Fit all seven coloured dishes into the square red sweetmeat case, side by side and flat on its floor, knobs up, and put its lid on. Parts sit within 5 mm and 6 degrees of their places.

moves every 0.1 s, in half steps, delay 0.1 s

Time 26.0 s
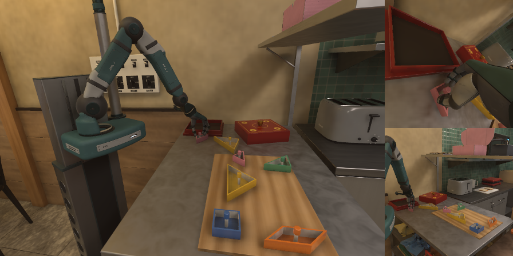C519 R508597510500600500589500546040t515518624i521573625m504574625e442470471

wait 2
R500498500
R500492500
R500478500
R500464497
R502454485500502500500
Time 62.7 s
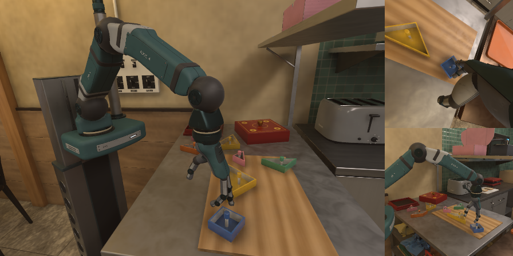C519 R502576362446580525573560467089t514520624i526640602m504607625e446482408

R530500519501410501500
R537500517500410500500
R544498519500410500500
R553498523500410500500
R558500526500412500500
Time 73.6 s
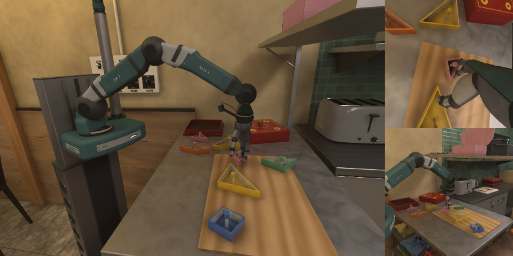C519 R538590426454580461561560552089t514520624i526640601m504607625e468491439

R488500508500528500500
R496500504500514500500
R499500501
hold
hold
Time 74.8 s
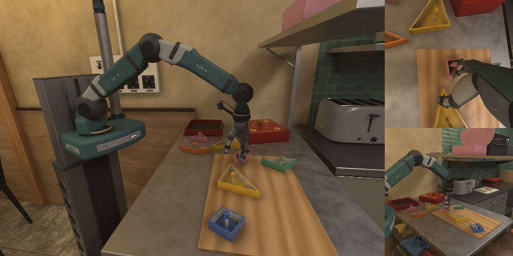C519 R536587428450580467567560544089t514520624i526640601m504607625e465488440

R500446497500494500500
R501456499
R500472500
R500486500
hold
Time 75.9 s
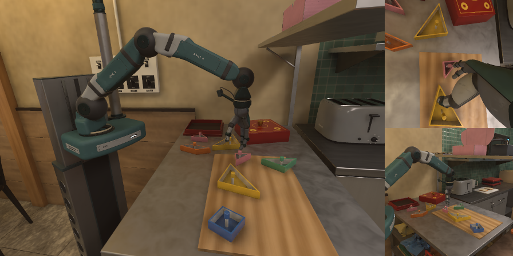C519 R537576429452581466567559545068t514520624i522606622m504598625e462483441

R510506574501516475500i500483501m500488500
R513508596503518468500i500487500m500488500
R514510608508520464500i500489500m500488500
R515510613512522462500i500495500m500489500
R515512613517522463500i500497500m500495500
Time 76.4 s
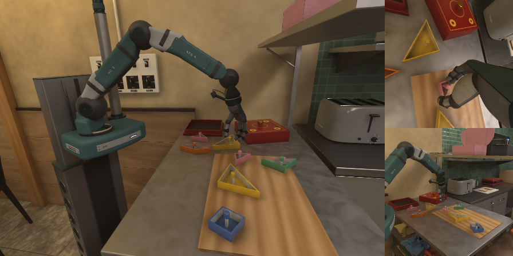C519 R541578453471592475587537534043t515520624i521575625m504579626e454476451

R514514611520520463500t501500500m500500499
R512516605523516466500t501508499i500493499m500499499
R510518585520512474500t501503500i500498500m500498500
R508520563516510482500t501508499i500495499m500495500
R505520538512506489500t500496501i500503501m500499501
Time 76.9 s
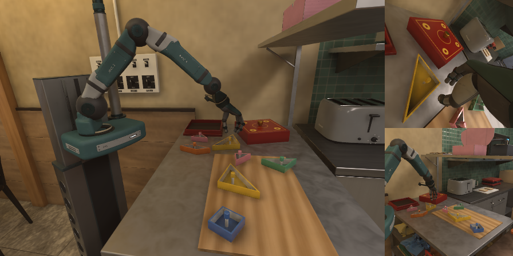C519 R545583479496600495597505524034t516524624i521571625m504575625e452475459

R500516521505502493500
R500508508m500501500
hold
hold
hold
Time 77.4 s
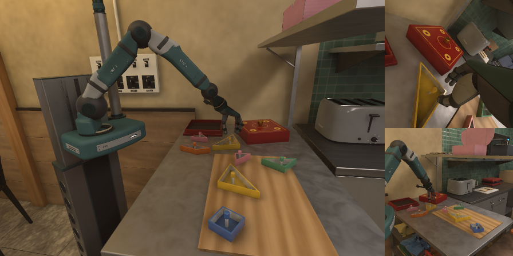C519 R546586483500600499598500522038t515521625i521573626m504574625e453475460

R500506506500500500500t500507500i500494500m500495500
R498514510503500500500
R498528513i500493499m500495500
R496538514t500506499i500493499m500495500
R498538513i500494500m500495500
R498534510t499504500m500495500
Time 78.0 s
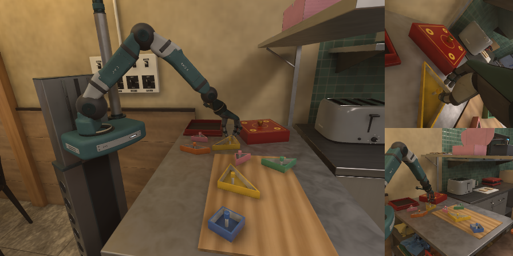C519 R546591485500600500598500522024t516528625i521565625m504568625e456478461

R500522506i500496500m500495500
R499512501500500500500t500503500i500495500m500495500
R500504500t500504500i500495500m500495500
Rt500505500i500495500m500495500
Rt500499500i500494500m500495500
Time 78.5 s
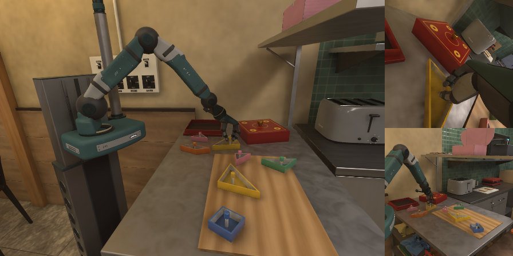C519 R546597487500600500597500522010t515533625i521557626m504559625e458481462

Rt500502500i500498500m500499500
Rt501506498i499497498m500499499
Rt501512497i499496498
Rt501513496i499494497m500497498
hold
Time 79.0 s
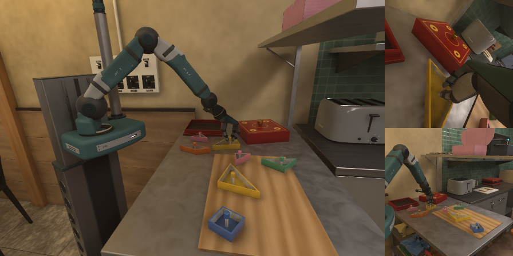C519 R546597487500600500597500522008t515534624i521556626m504558625e458481462

Ri500492497m500495498
R499488499
R499474499
R500452500
R497436503
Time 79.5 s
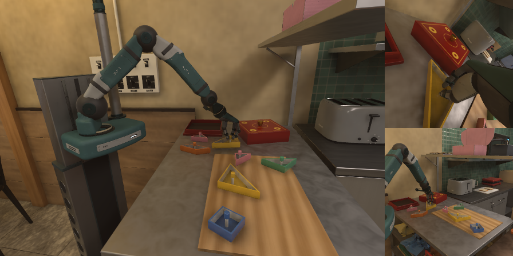C519 R545593486500600500597500522006t515535624i522554625m504558625e457479462

R489428515500498500500i499495498
R480432532500494500500
R466450555500488500500
R452470578500482500500
R443486595500478500500
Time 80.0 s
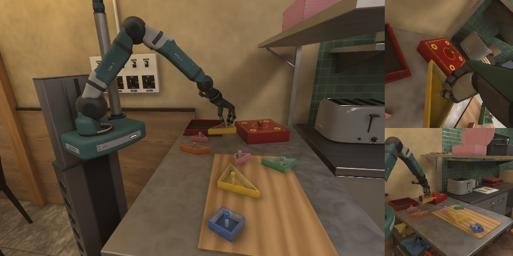C519 R539577498501600500595499531006t515535624i522554625m504558625e445470464

R434496606501476499500
R432498610501476499500
R431498611501476499500
R432498613501476499500
R429500612503476500500
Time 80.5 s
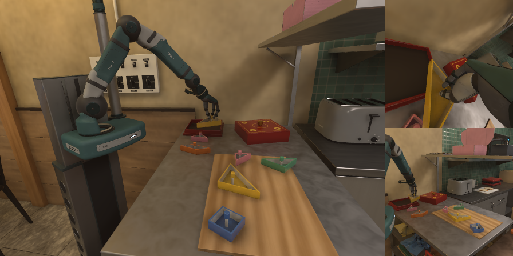C519 R523576523502600501587498549006t515535624i522554625m504558625e440469470

R431500611503476500500
R434500608501476499500
R440504595501480499500
R452506575503484500500
R469508549503490500500
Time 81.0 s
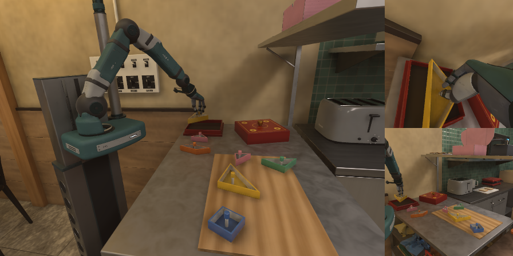C519 R507577549502600502575497566006t515535624i522554625m504558625e435470480

R482506527
R491504514500498500500
R494500505500498500500
hold
hold
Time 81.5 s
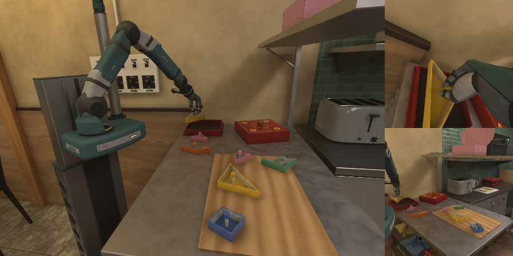C519 R504578555502600503572496569006t515535624i522554625m504558625e435471483

R499502501499498501500
R497506503497496500500
R497514503496494498500
R497520503494492500500
R497524503494494500500
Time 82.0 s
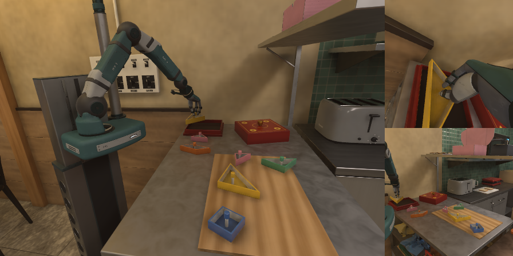C519 R503581555503600499569499572006t515535624i522554625m504558625e436473485

R497526503497496500500
R497526500
R497524500
R497524500
R496522501
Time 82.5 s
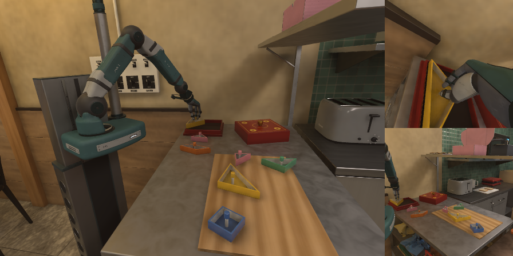C519 R502589555503600498568500573006t515535624i522554625m504558625e438476488

R496518501
R497514500
R499510501
hold
Rt500510497m501494497
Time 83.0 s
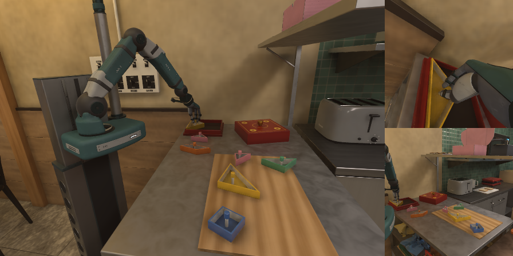C519 R502592556503600498568500573006t515535624i522554625m504558625e439477489

R499500501
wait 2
R497502500t500505499i500498500m500497499
Rt500501500i500500501m499500500
Rt500498500i500502500m500502500
Rt500496500i500504500m500504500
Rt500489500i500515500m501510500
Rt501486500i500519500m501516499
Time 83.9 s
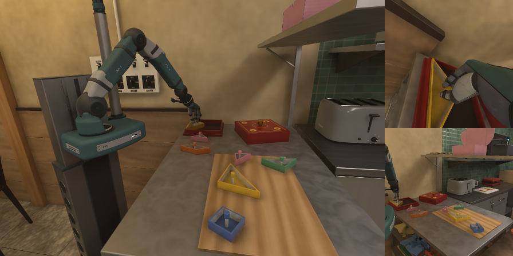C519 R502592556503600498568499573010t514533624i522556625m504561626e440477489

R500498500i500514500m500512500
Rt500495500m500505500
hold
hold
R500498500i499500500
R500496500
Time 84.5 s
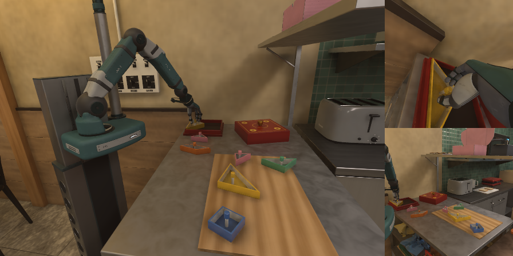C519 R502592556503600498568500573039t515520625i522573625m505574625e440477489

R500486497
R500472494
R502464482500504500500
R506460459501510501500
R512468430501516501500
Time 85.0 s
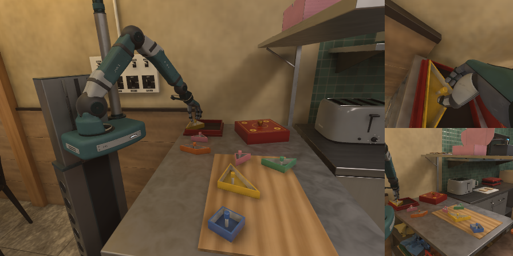C519 R502587554503600498569499573039t515520625i521573625m505574625e438474486

R519480402501520501500
R523492382501524501500
R526498374501526501500
R527500368500528503500
R525500367499528501500
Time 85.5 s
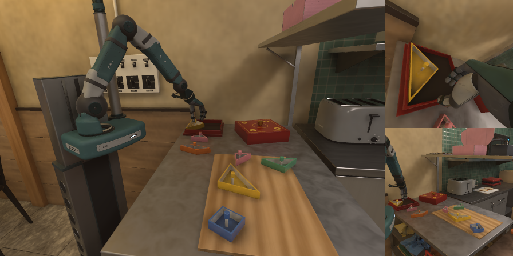C519 R507582525501600500583499556039t515520625i521573625m505574625e434466471

R527500365500528500500
R527500365499528499500
R528502364497528500500
R528500361497528500500
R527500363497528500500
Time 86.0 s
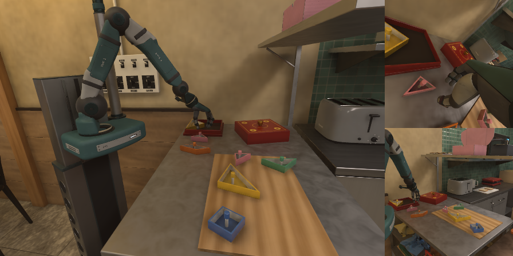C519 R513582491501600500595499532039t515520625i521573625m505574625e433463459

R527500363497530500500
R527500360497530500500
R527500360497528500500
R527500360497528500500
R526502361497528500500
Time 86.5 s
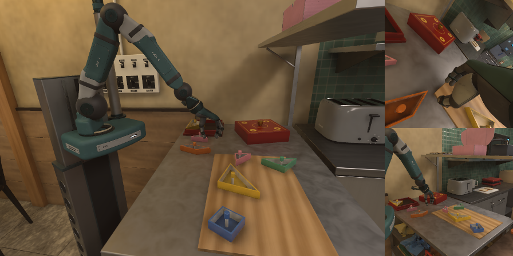C519 R519582459500600499600500508039t515520625i521573625m505574625e434463451

R524500360497528500500
R524500360499528501500
R524500360500528500500
R524502360500528500500
R521502368500526500500
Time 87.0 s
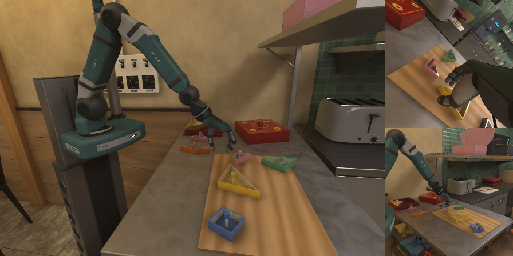C519 R526582424499600498598500482039t515520625i521573625m505574625e438465440

R519502383500522497500
R513500407500518497500
R509500438500512500500
R505502463500506500500
R501502483
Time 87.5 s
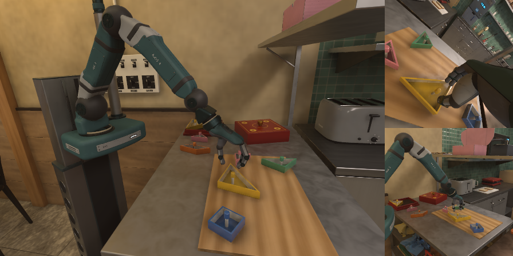C519 R530583399499600499593501463039t515520625i521573625m505574625e443470430

hold
hold
hold
R503508503t500506500i500495500m500495500
R504516507
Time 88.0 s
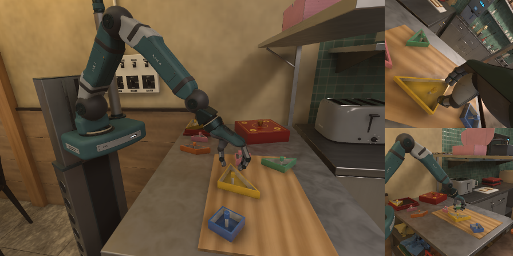C519 R531583397499600499593500462039t515520625i521573625m505574625e443470430

R507528510501500499500t500506500i500495500m500495500
R505536512t500505500i500495500m500495500
R505540509t500505500i500495500m500495500
R504534507t500505500i500495500m500495500
R501522504t500505500i500495500m500495500
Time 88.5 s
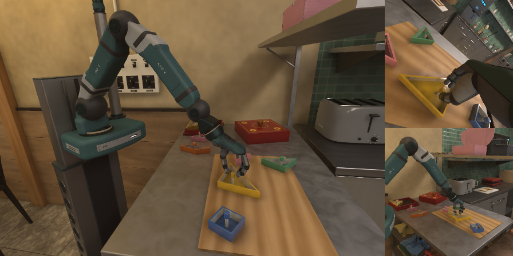C519 R532592399500600500593500463019t515530625i521564626m505564625e449474428

R501512501499500499500t500505500i500494500m500495500
Rt500505500i500494500m500495500
R500502500500500500500t500500499i500494500m499495500
Ri500494500m499495500
Ri500499500m500495500
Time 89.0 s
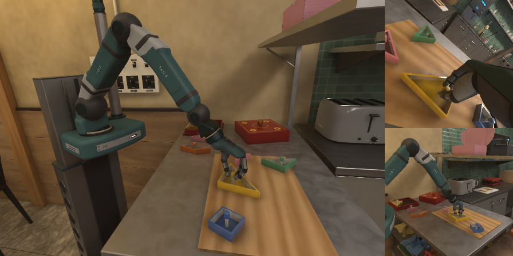C519 R532594399500600500593500463010t515532624i521557626m504557626e450475428

Ri500500499m500494500
Rt500502500i500495499m500499500
Rt501506499i500492498m500499499
Rt501508498i500491497m500499498
R499498501t501509498i499491497m500498498
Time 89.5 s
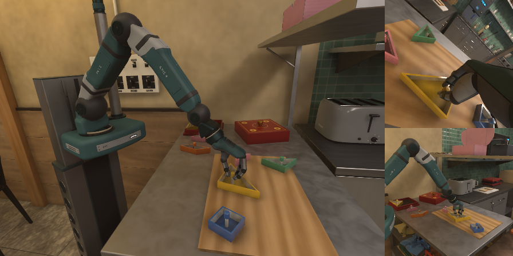C519 R532594399500600500593500463008t515532624i522555626m504554625e450475428

R499488501i499492498
R500474500
R501454501
R501438507500498500500
R497434527500494500500t501509498i499491497
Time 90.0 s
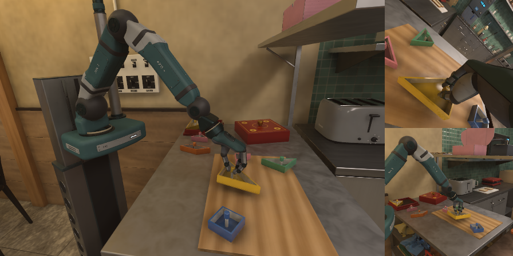C519 R532585400500600500593500463007t515532624i521555627m504554625e445471430

R495442548499490499500t501511497i499491496m501498499
R493462576499486499500t502512497i499490496m501497499
R495480602500482497500
R494492619501478499500
R493498627501476499500
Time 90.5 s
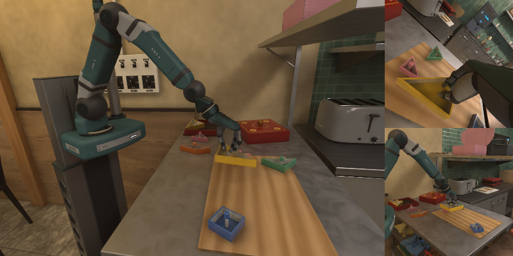C519 R531576418502600499597498475007t514533625i522555626m504554625e438466437

R492500628503476497500
R492500631503476497500
R490500633503474497500
R492500634503474497500
R493500633503476497500
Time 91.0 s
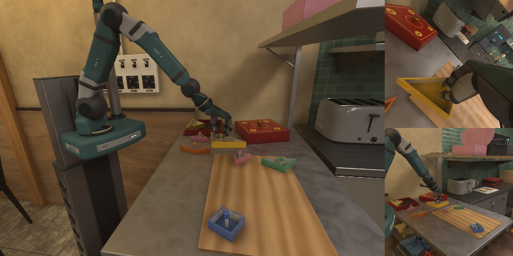C519 R529576452504600501600496498007t515533625i522555626m504554625e435463447

R492500631504476496500
R492500634504474496500
R490500635503474497500
R492500634504476499500
R490500633504476499500
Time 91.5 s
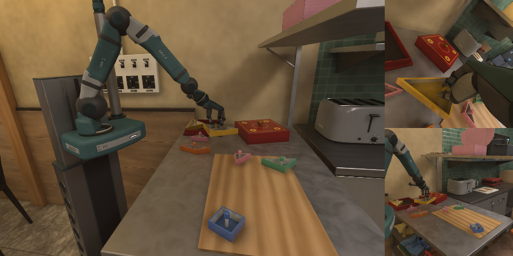C519 R527576486506600504597493521007t514533625i522555626m504554625e436464457

R490500633503476497500
R489500634503476497500t503512496m500498499
R488500632503476497500
R489500631503476497500
R490500633502476496500
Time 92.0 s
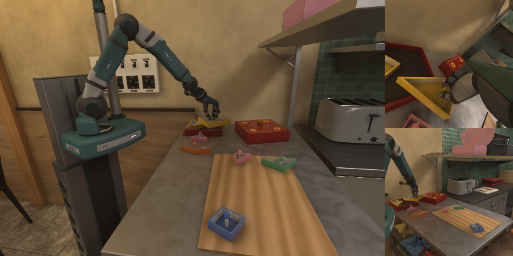C519 R525577520507600507590491542007t515533624i522555626m504554625e439468468

R489502631502476496500
R488500630502478496500
R489502625502478496500
R492504607500482497500
R491508586500486497500
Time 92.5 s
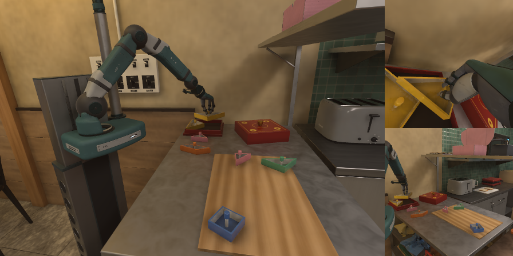C519 R523577555508599508578489561007t515533624i522555626m504554625e443477485

R494508556502490496500
R496508531
R496502514501498499500
hold
hold
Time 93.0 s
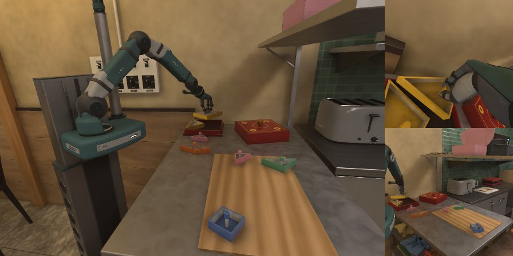C519 R522579563509599509575487565007t515533624i522555626m504554625e444480489

R499500499
hold
R500502500503502500500t504512496
R500506500507506502500
R501516499510508502500
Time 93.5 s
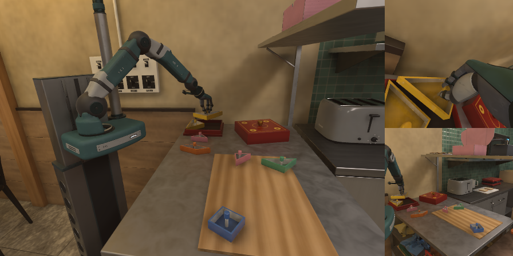C519 R522580564509599511576486563007t516533624i522555626m504554625e444481489

R500522497508508500500
R497524500507506502500
R494524503506504500500
R493520504503500500500
R493514504500500503500t502511497i499489496m500498500
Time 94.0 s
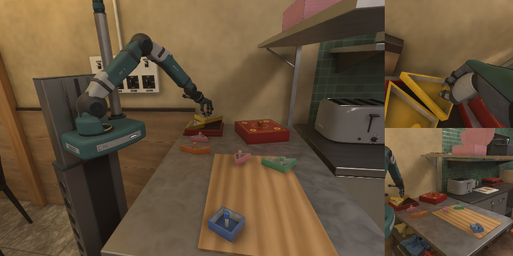C519 R522586564509598517579483559006t516533624i522555626m504554625e446483490

R493510504498500504500
R494512505498500504500
R497516506497500506500
R500516506495500507500
R500512506495500507500
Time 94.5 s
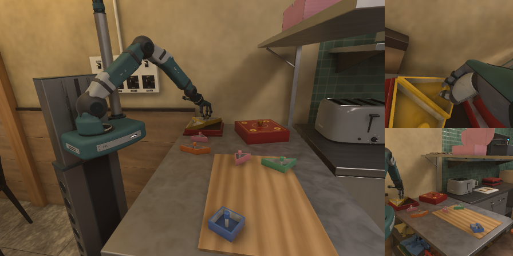C519 R521590566504599514580489559006t516533624i522555626m504554626e447486493

R498510504494500505500
R500506503
R501502501499500501500
hold
hold
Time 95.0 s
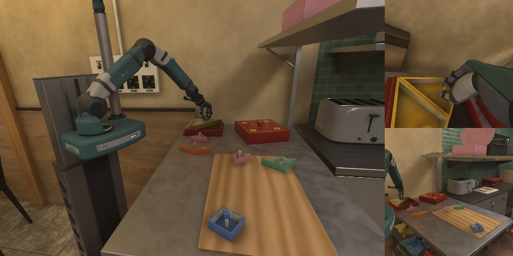C519 R520592566501599511580493560006t516533624i522555626m504554626e448487494

R500502500t502508498i498492497
Rt501503499i499497499m500499500
Rt500499500i500501500m500501500
Rt500497500i501503500m500504500
Rt500495500i501505500m500506500
Rt500483500i501520499m500517500
Rt500487500i499518499m500516500
Rt500494500i498512499m500513500
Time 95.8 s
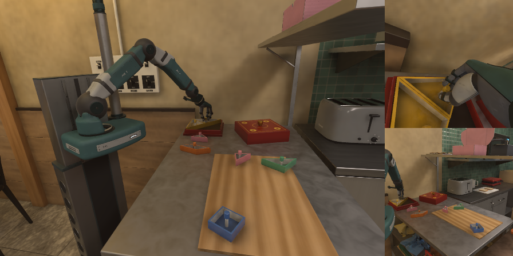C519 R520592566501599511580493559022t515525624i523563626m504562626e448487494

Ri498502500m500505500
Ri499499500
hold
R500496500
R500492500
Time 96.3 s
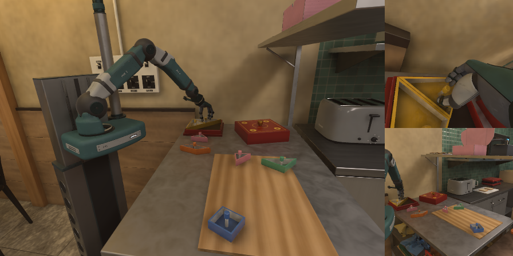C519 R520592566501599511580493559040t516519624i521574626m504574626e448487494

R500480497
R502468490
R510460472500504500500
R521462452499508501500
R534472424499512501500
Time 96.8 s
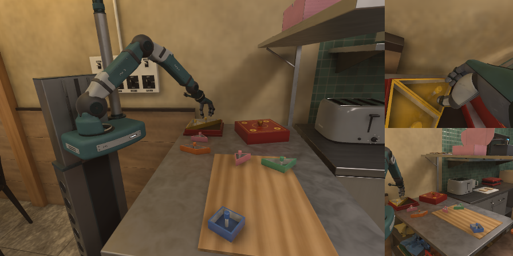C519 R522585562501599511581493558040t516519624i521574626m504574626e447484491

R543484402497516500500
R550494388497518500500
R553498380496518501500
R554500378494518500500
R554500378494518500500
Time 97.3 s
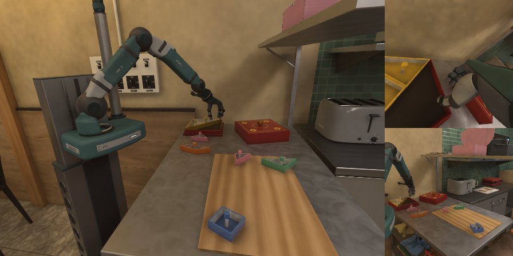C519 R534582535502600508589494545040t516519624i521574626m504574626e448478479

R553500377496520501500
R555500375497520500500
R556498377496518498500
R555498375494518500500
R553498377496520501500
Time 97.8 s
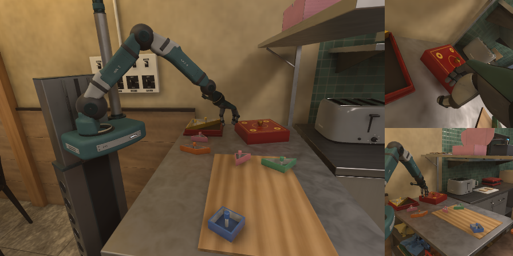C519 R548582503504600504596495528040t516519624i521574626m504574626e453477468

R553500377496520501500
R555500375496518501500
R555500375496518501500
R553498377497518500500
R552500375497518500500
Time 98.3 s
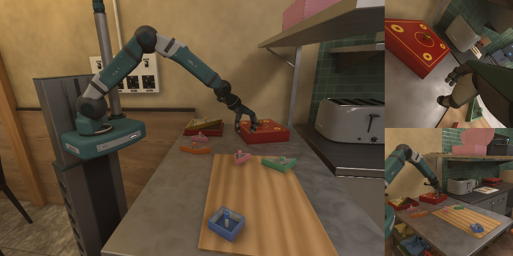C519 R563582470502600500599498511040t516519624i521574626m504574626e459481456

R552500375499518501500
R553500377499518501500
R553500377499518501500
R550500379500518500500
R544500393500516500500
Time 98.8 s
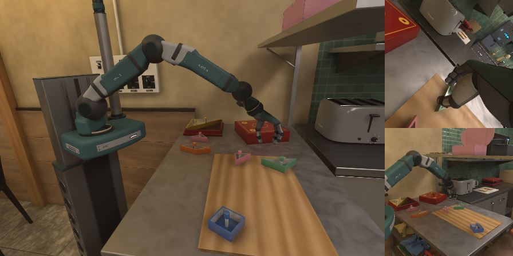C519 R578582435500600499600500492040t516519624i521574626m504574626e469492442

R536502414500512500500
R524504440499508499500
R513504464499504499500
R505500482
hold
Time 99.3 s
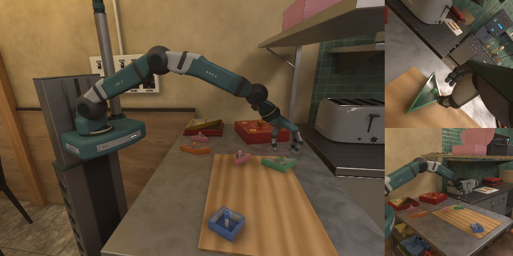C519 R584583421500600499599500485040t516519624i521574626m504574626e473500436

hold
R500500500
Rt500505500i500494500m500494500
R501508504
R501516510503500500500t499505500i500494500m500494500
R502528514t499504500i500494500m500494500
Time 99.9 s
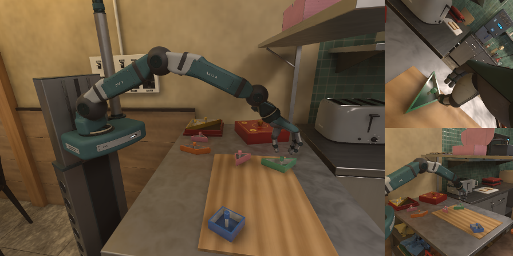C519 R584584421500600499599500485030t516523624i521569626m504569626e473500436

R503536516t500504500i500494500m500494500
R502540514t500504500i500494500m500494500
R501534510501500499500t500505500i500494500m500494500
R500524506t500505500i500494500m500494500
R500514503t500505500i500494500m500494500
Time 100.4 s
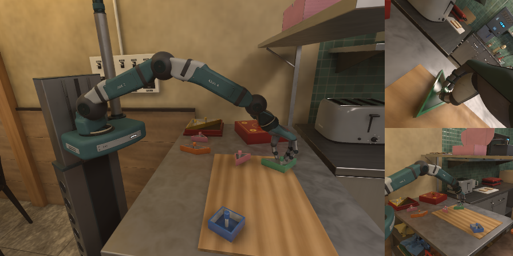C519 R585593424500600500599500485015t515530624i521560626m504560626e475504437

Rt500505500i500493500m500494500
Rt500503500i500493499m500499499
R499500499t500504498i500497498m500498498
Rt501508497i500496497m500497498
hold
